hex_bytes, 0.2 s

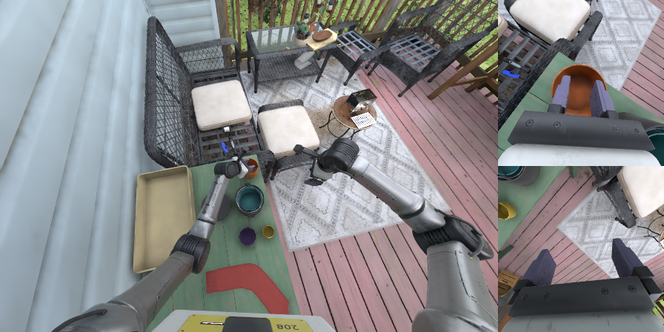R 244 589 242, -8 99 14, 30 -11 95, 94. L -2 780 349, 58 68 45, 61 0 -79, 36. Base. Camera 874, 0 91 40, 100 0 0

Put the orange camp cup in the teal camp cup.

8008008008008008000007DF80989A8008008009F2800800800
